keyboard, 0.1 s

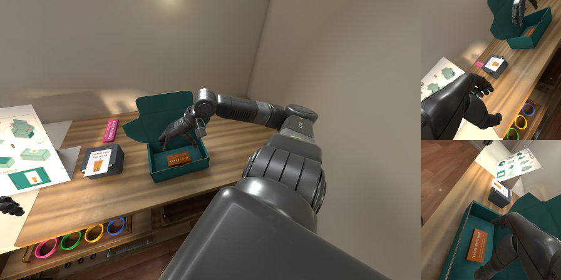R -104 454 377, 2 100 4, -100 2 -9, 96, tips 15 -16 121, 21 107 124, 4 110 123, -13 110 120, -28 108 100. L -479 418 83, 2 99 14, -15 14 -98, 52, tips 15 -13 124, 21 -80 126, 4 -80 125, -12 -80 122, -27 -83 109. Base. Head -56 46. Camera 1371, 3 73 68, 100 -4 0

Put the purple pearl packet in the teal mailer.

R> d13 r1 w2 e2 x1
